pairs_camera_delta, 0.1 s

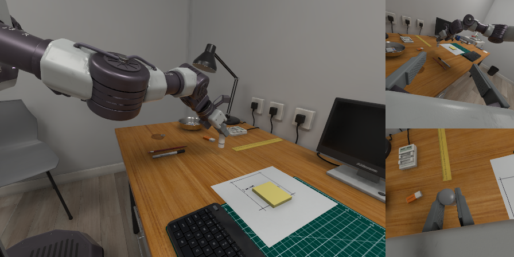R 128 21 704, 56 59 59, 51 31 -80, 23. L -374 -141 756, 92 23 -31, -37 25 -90, 104. Camera 348, 4 -94 -34

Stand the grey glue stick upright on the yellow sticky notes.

R: position x=+20 y=-3 z=-45 rotation rx=+0.3 ry=+1.9 rz=+0.7 grip=-10 | L: position x=+0 y=+0 z=+0 rotation rx=+0.1 ry=+0.0 rz=+0.0
